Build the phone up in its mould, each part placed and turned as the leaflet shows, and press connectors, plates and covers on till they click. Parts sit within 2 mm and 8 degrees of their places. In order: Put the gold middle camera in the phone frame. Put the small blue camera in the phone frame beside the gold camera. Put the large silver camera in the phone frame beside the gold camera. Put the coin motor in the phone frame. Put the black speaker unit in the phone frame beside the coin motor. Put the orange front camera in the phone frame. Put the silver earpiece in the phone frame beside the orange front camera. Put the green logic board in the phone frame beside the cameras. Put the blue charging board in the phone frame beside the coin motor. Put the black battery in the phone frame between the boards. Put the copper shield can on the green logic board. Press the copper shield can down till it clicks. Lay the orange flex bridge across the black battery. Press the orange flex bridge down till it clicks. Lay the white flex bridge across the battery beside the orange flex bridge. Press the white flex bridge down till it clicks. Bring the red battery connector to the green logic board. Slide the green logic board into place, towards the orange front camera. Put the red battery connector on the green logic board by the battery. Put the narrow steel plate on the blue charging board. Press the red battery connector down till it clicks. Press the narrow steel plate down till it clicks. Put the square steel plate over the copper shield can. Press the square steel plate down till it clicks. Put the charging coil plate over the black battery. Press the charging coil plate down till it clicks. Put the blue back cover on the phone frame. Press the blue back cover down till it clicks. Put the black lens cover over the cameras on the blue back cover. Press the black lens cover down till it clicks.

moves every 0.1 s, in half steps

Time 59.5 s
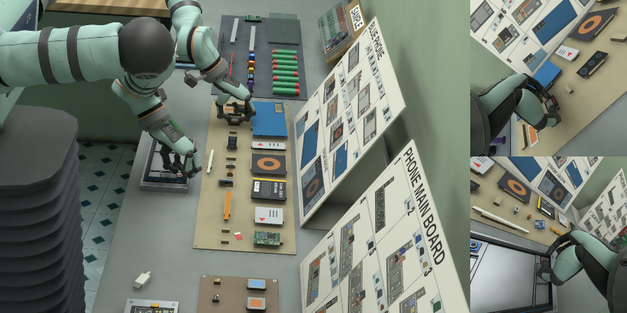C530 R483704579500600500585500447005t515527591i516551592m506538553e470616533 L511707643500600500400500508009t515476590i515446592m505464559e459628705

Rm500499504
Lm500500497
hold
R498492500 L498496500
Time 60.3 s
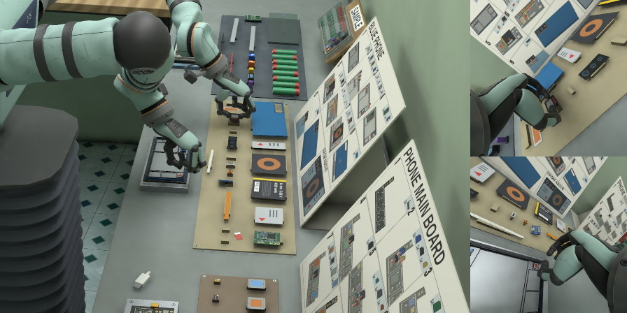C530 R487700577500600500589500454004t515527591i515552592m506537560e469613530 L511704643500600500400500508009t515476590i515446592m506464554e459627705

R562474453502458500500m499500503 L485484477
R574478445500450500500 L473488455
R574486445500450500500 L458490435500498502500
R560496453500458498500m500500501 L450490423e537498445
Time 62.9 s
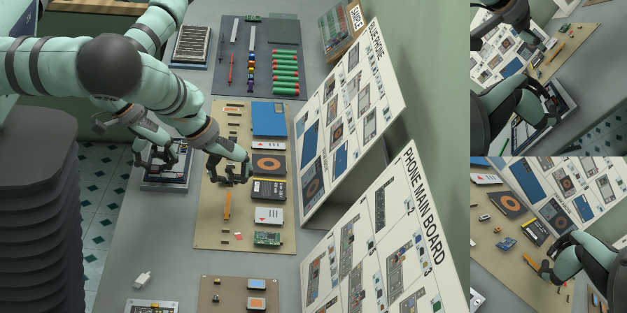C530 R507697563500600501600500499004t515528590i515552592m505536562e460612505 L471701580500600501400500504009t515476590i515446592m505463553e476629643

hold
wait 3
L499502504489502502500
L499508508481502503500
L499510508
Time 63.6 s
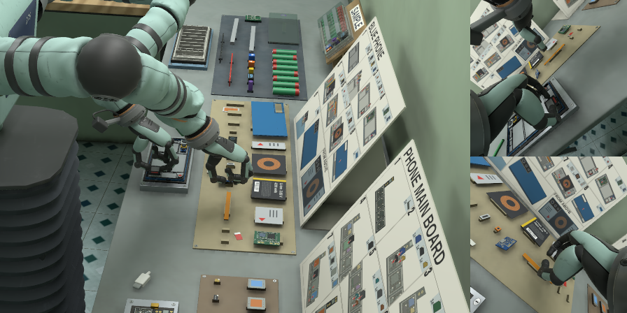C530 R507697563500600501600500499004t515528590i515552592m505536562e460612505 L471702580498600494400499505009t515476590i515446592m505463553e477631648

L499506504
L498502500
L496500499
L498500500498500500500
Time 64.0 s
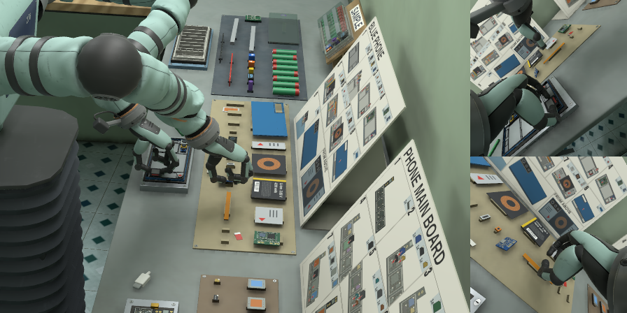C530 R507697563500600501600500499004t515528590i515552592m505536562e460612505 L471704581498600492400499505009t515476590i515446592m505463553e477633648

L498498502
hold
hold
Lt499497499i500504499
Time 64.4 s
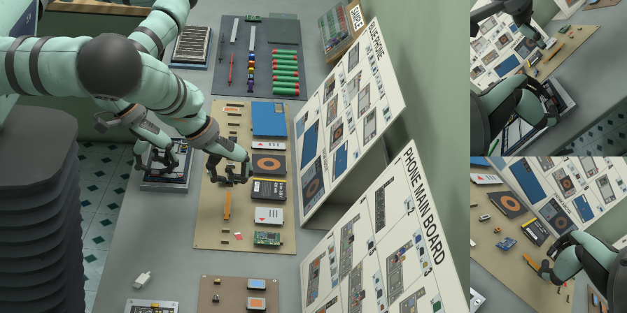C530 R507697563500600501600500499004t515528590i515552592m505536562e460612505 L471704581498600492400499505009t515476590i515446592m505463553e477633649

Lt500499500i500501500
Lt500501500i500499500
Lt500502500i500498500
Lt500503500i500497500
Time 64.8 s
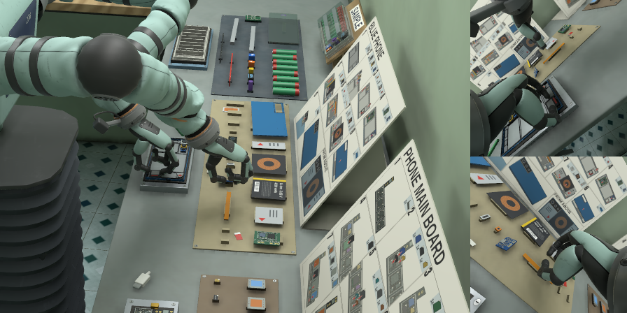C530 R507697563500600501600500499004t515528590i515552592m505536562e460612505 L471704581498600492400499505010t515477590i515445592m505463553e477633649

Lt500502500i500497500m500501504
Lm500500505
Lm500500505
Lm500500505
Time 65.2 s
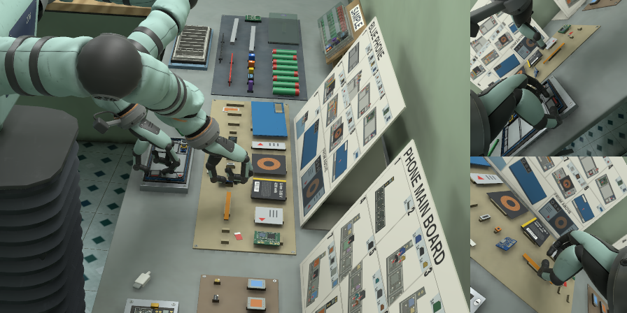C530 R507697563500600501600500499004t515528590i515552592m505536562e460612505 L471704581498600492400499505013t515479590i515443592m505463557e477633649

Lt499500500m500500504
hold
L498496502
L498488502m500500501
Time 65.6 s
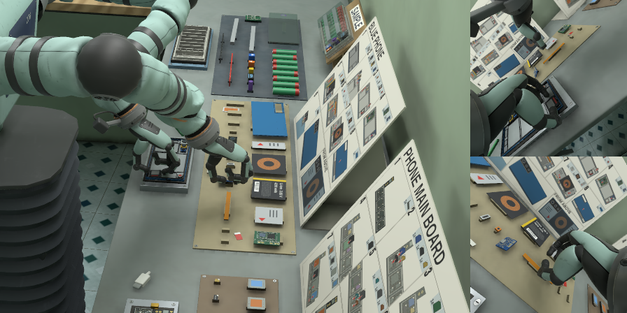C530 R507697563500600501600500499004t515528590i515552592m505536562e460612505 L471704581498600492400499505013t514479590i515442592m505463562e477633649

L500480502500502500500t500497500i500503500
L508480511500512500500t500495500i500505500
L518482525502522500500i500505500
L533482544502536498500i500504500
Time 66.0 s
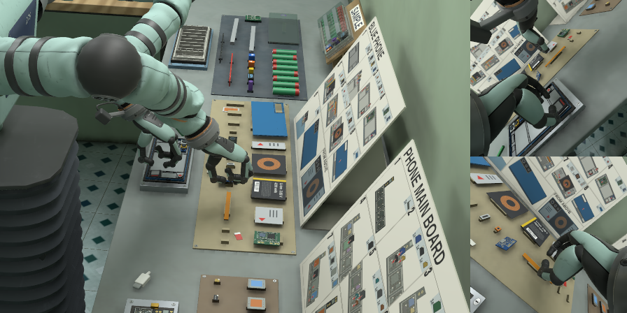C530 R507697563500600501600500499004t515528590i515552592m505536562e460612505 L474700583497600493401498514008t514475591i515447592m505463562e477631655

L546482556502550498500e491494620
L552484565502560500500t500498500e477486628
R497498504 L554484569502564500500t500501500
R498498514 L556486570502564498500t501500499i501503498m500500499
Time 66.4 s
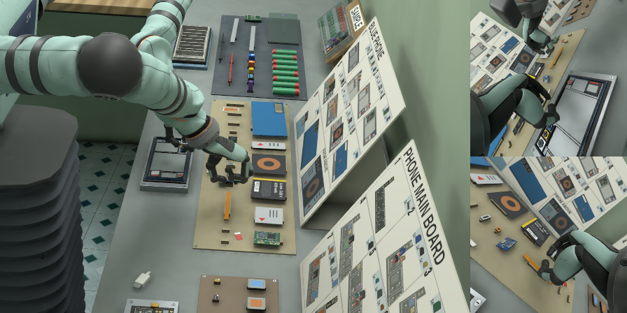C530 R507697563500600501600500499004t515528590i515552592m505536562e461612505 L485697597495600496416498554005t514473591i515449592m506463562e473628682

R500498528 L556490568502564498500t501500500i500501500m499500500
R501500547 L555492563500560498500i500501500
R501504557 L551492561498556498500t500497499i500502499m500500499
R500508561 L551492559501554496500t500498500i500499500m500500501
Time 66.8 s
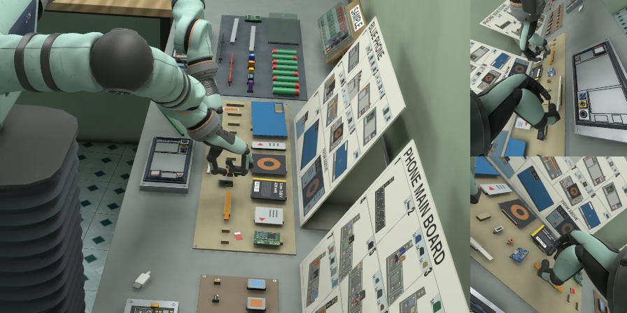C530 R508698573500600501600500499004t515528590i515552592m505536562e465613513 L497696611496600499449498586003t515473590i515450591m505463562e466621695

R500510561 L552494557501554496500m500500501e488532526
R499510555500500500500 L550498557501556496500t500500501m500500501e490562527
R500510540 L544502556498556498500
R498508524 L537504548498548498500
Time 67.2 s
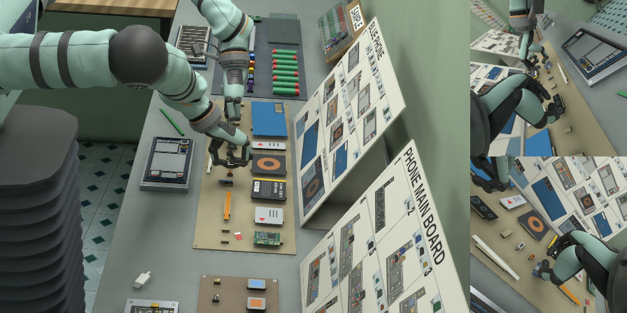C530 R508701584500600500600500499004t515528590i515552592m505536562e469616524 L509696624499600500488500599003t515472591i515449592m505463563e463630700

R496502510 L525504532498534498500
L514502516500520498500
L503500505502510498500
hold
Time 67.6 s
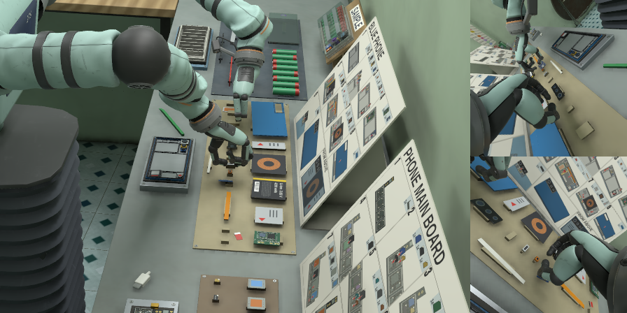C530 R508702586500600501600500499004t515528590i515552592m505536562e469617525 L513697630500600500506500600003t515472591i515449592m505463563e464635699

hold
hold
hold
R501498496 L498498498
L499498496
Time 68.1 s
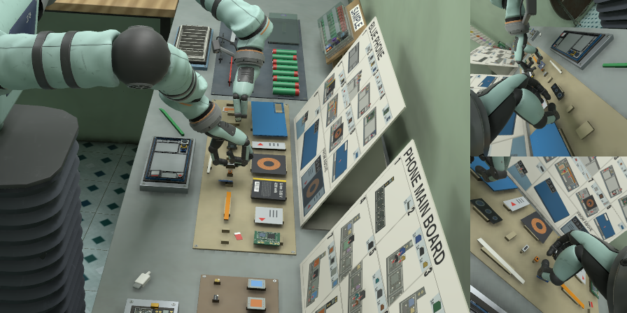C530 R508702586500600501600500499004t515528590i515552592m505536562e469617525 L513697629500600500506500600003t515472591i515449592m505463563e464635699

hold
R498496498
hold
hold
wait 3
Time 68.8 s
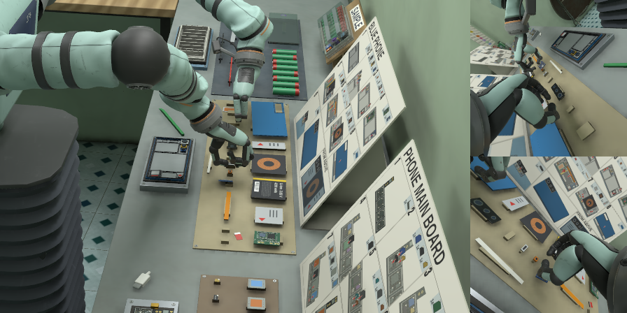C530 R509702585500600501600500499004t515528590i515552592m505536562e469617525 L513697629500600500506500600003t515472591i515449592m505463563e464635699

R497504504
R496508510
R496510510
R497510508
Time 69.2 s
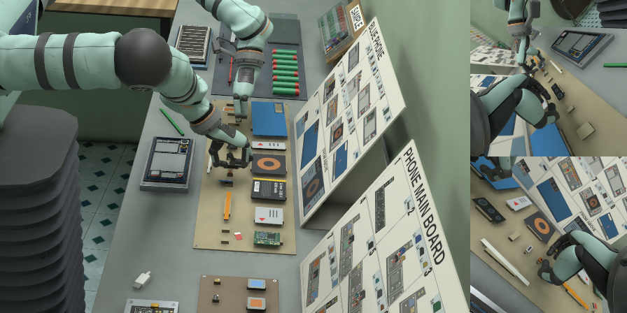C530 R508704587500600501600500499004t515528590i515552592m505536562e470618526 L513697629500600500506500600003t515472591i515449592m505463563e464635699

R497510504
R498510500
R498508500
R498504500
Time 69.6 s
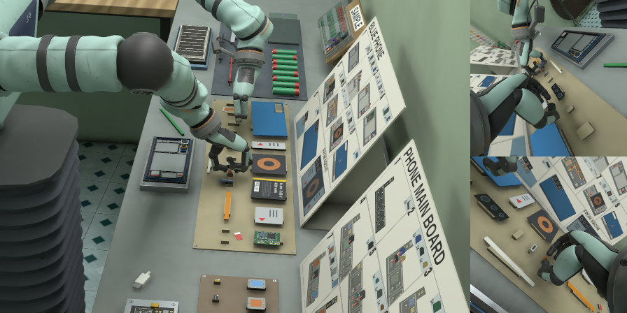C530 R508707588500600501600500499004t515528590i515552592m505536562e470620527 L513697629500600500506500600003t515472591i515449592m505463563e464635699

hold
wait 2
Rt499504500i500495500
hold
Rt500504500i501495500
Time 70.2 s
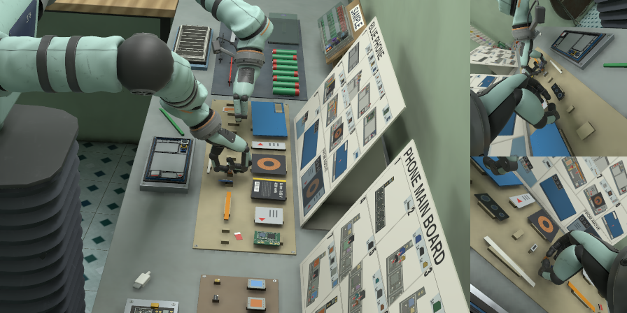C530 R508707588500600501600500499001t515529590i515550592m505536562e470620528 L513697629500600500506500600003t515472591i515449592m505463563e464635699

Rt501503500i501495500
Rt500499500i500499499
Rt500501498i500497497m500500499
Rt500502498m500500497
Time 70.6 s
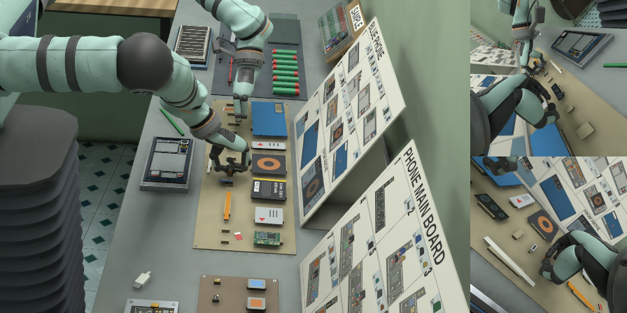C530 R508707588500600501600500499000t514530590i515547591m505536562e470620528 L513697629500600500506500600003t515472591i515449592m505463563e464635699

Rt501504498i501496498
Rt501505498m500500497
Rm500500497
hold
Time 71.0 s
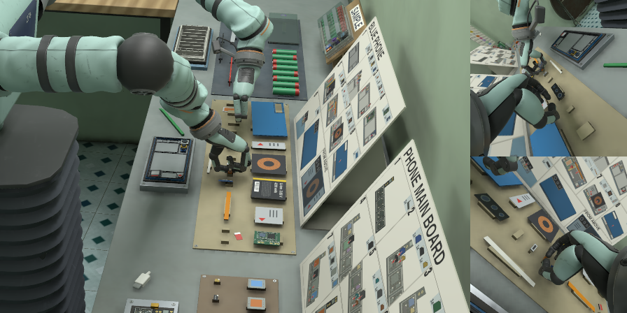C530 R508707588500600501600500499000t515530590i516547591m505537558e470620528 L513697629500600500506500600003t515472591i515449592m505463563e464635699

Rm500500497
hold
hold
Rm500500498
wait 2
R498494498m500501498
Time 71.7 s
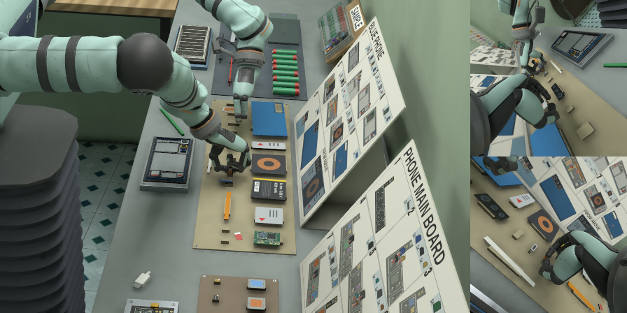C530 R508707588500600501600500499000t515530590i516547591m505537554e470620528 L513697629500600500506500600003t515472591i515449592m505463563e464635699

R498490498
R496484499
R494480501
R487480508
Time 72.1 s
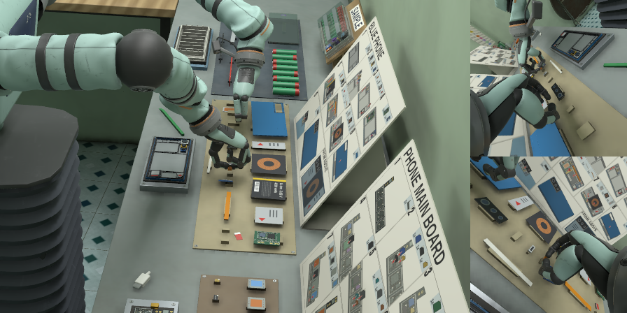C530 R508704588500600501600500499000t515530590i516547591m505538552e470618527 L513697629500600500506500600003t515472591i515449592m505463563e464635699

R475484518
R456488532498502500500
R443488541
R433490550500502500500
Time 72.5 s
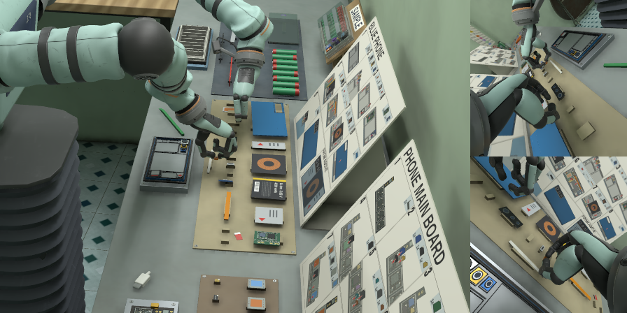C530 R500702594500600500600500498000t515530590i516547591m505538552e470616533 L513697629500600500506500600003t515472591i515449592m505463563e464635699

R427490553
R427494553500502502500
R429498551
R434500548500502500500
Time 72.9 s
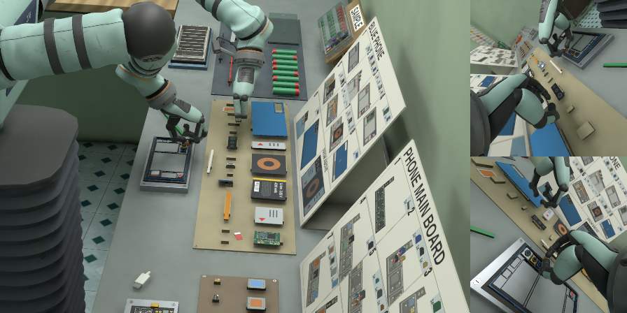C530 R484701606500600500600500497000t515530590i516547591m505538552e470614547 L513697629500600500506500600003t515472591i515449592m505463563e464635699

R441502541
R455504529
R471502518
R487500508
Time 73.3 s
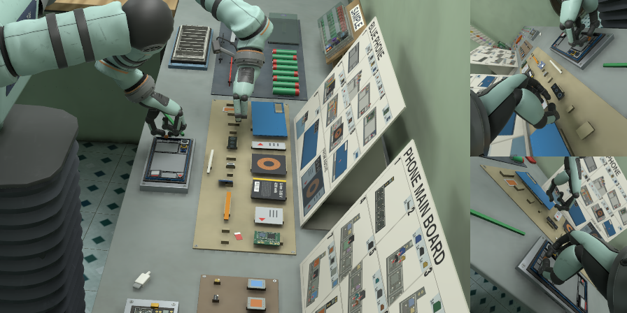C530 R474702614500600500600500496000t515530590i516547591m505538552e468615557 L513697629500600500506500600003t515472591i515449592m505463563e464635699

R496498501
hold
hold
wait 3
R498502498502502500500e503514496
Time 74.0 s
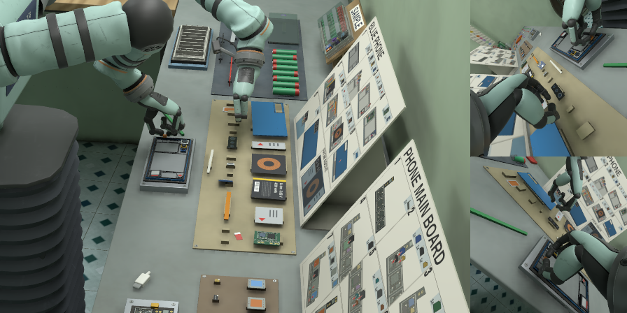C530 R474702614500600500600500496000t515530590i516547591m505538552e468615557 L513697629500600500506500600003t515472591i515449592m505463563e464635699

R498508498502504500500e505518495
R498508498
R498506498
R498502498
